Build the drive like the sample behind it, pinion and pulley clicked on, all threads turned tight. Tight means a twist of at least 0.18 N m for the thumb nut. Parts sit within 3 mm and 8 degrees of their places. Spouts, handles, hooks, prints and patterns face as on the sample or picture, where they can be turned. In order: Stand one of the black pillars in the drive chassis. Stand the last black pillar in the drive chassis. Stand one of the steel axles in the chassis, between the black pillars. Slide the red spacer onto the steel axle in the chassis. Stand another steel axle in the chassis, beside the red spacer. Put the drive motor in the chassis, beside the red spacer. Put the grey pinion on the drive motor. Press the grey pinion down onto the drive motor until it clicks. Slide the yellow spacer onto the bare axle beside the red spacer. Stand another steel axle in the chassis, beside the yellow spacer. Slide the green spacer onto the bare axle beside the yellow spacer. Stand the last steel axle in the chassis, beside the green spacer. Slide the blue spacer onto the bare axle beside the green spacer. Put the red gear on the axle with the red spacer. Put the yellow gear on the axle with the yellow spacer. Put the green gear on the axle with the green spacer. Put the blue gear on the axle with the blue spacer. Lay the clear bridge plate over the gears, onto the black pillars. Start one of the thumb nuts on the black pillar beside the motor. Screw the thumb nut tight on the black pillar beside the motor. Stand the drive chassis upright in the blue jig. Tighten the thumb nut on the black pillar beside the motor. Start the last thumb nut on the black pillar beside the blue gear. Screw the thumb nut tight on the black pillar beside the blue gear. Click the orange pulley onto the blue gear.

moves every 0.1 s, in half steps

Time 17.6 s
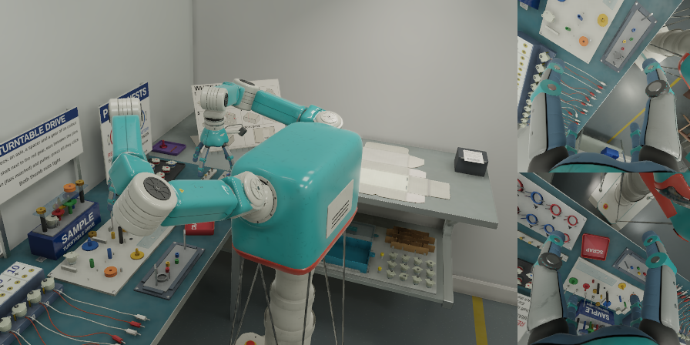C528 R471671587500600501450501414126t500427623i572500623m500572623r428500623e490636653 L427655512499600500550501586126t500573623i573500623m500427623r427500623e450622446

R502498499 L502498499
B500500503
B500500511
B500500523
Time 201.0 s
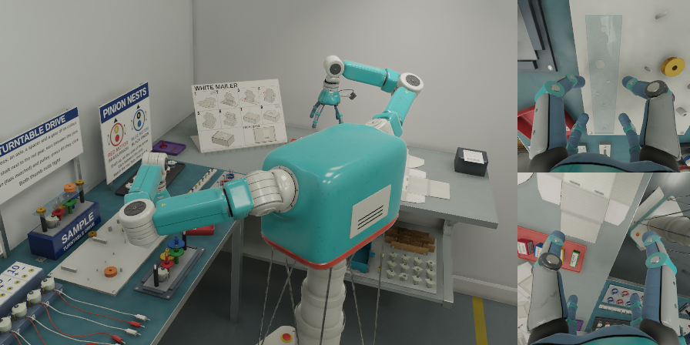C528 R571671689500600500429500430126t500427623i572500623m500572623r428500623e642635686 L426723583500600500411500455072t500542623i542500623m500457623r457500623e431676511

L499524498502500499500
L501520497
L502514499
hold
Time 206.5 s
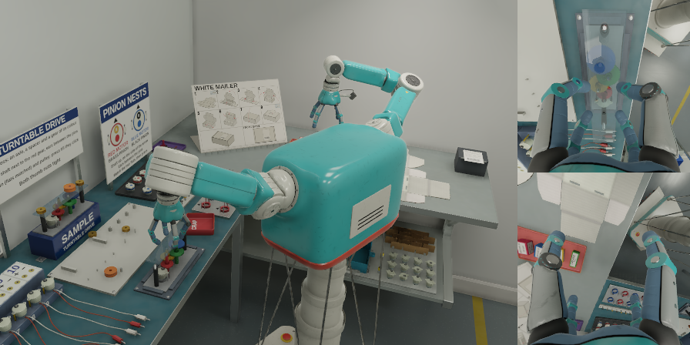C528 R571671689500600500429500430126t500427623i572500623m500572623r428500623e642634686 L444705536499600500589501546052t500532622i533500622m500466623r466500623e459618473

hold
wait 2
L500506500
L500512500
L502514499
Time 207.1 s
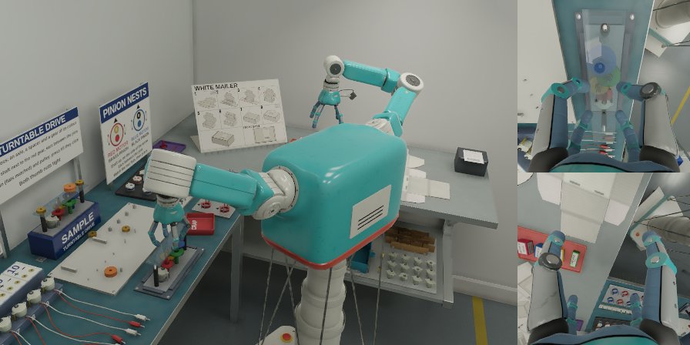C528 R571671689500600500429500430126t500427623i572500623m500572623r428500623e642635686 L444707536499600500589500546052t500532622i533500622m500466623r466500623e458619473

L502512499500502500500
L503510501
L500510500
L500510500
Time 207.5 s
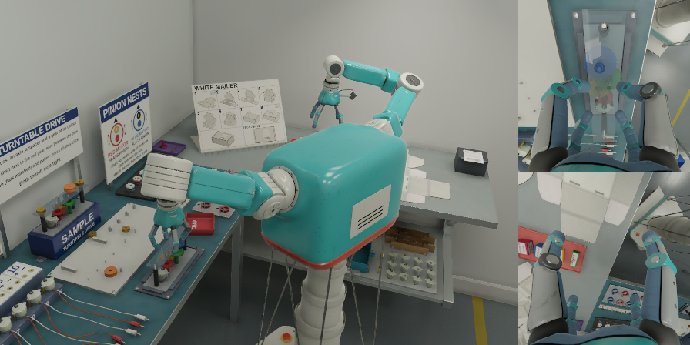C528 R571671689500600500429500430126t500427623i572500623m500572623r428500623e642634686 L444710536500600500589500546052t500532622i533500622m500466623r466500623e456622473

L502512499
L502510499
L502508499
L500504500
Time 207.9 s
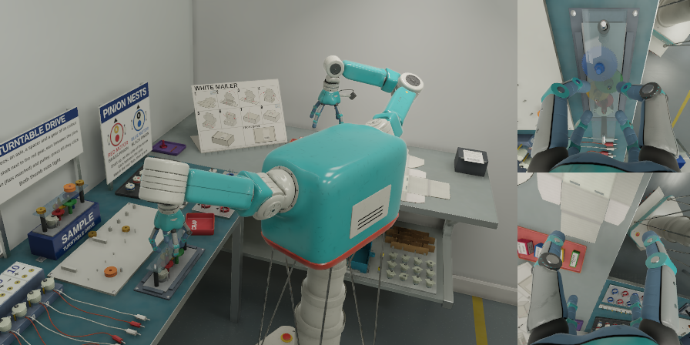C528 R571671689500600500429500430126t500427623i572500623m500572623r428500623e642634686 L444712536499600500589500546052t500532622i533500622m500466623r466500623e455624473

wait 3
Lt500493498i486500496m500514496r515500496
Lt500503500i499500499m500501499r502500499
Lt500510501i508500501m500492501r493500501
Lt500511501i510500501m500490501r491500501
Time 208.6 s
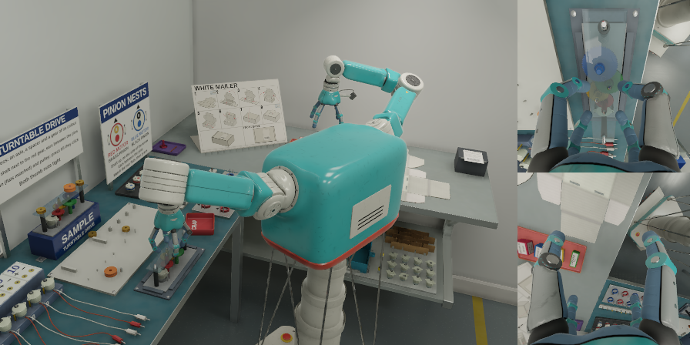C528 R571671689500600500429500430126t500427623i572500623m500572623r428500623e642635686 L444712536499600500589500546060t500537623i536500623m500464623r464500623e455624473

Lt500511501i511500501m500489501r490500501
Lt500504500i506500500m500495500r494500500
Li502500500r498500500
Lt500499500m500501500
Li499500500r501500500
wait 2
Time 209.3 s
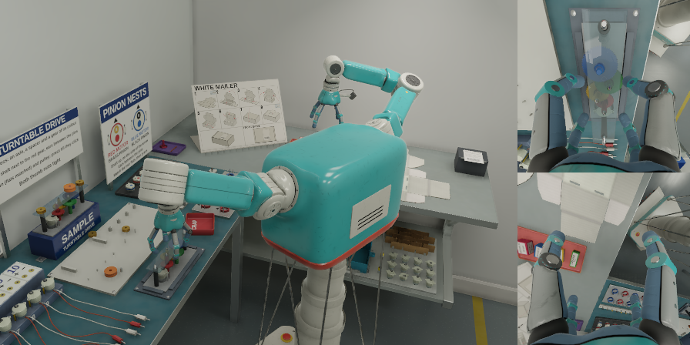C528 R571671689500600500429500430126t500427623i572500623m500572623r428500623e642635686 L444712536499600500589500546072t500543623i543500623m500457623r457500624e454624473

L502484499t500492500i492500500m500508500r508500500
L497472502500496500500t500488500i488500500m500512500r512500500
L483464517500480500500t500488500i488500500m500512500r512500500
L463464535500460500500t500488500i488500500m500513500r513500500
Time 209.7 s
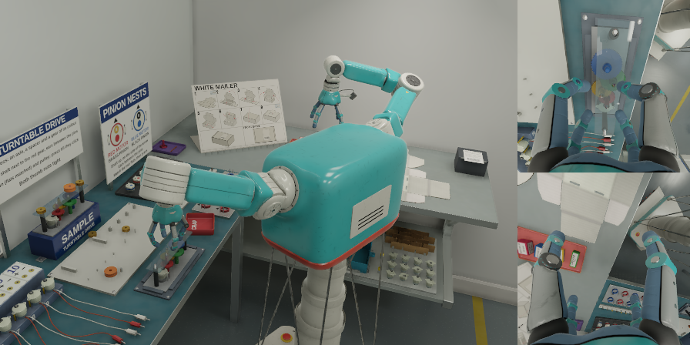C528 R572671689500600500429500430126t500427623i572500623m500572623r428500623e642634686 L442707538499600500584500554050t500532623i532500623m500468624r467500624e455623473

L451482548500446500500t500497499i495500499m500505499r505500499
L445504557500440500500t500491497i488500496m500512496r513500496
L445514557500438500500t500498499i498500499m500503499r503500499e437620539
L445514555500438500500t500493498i491500497m500510497r510500497
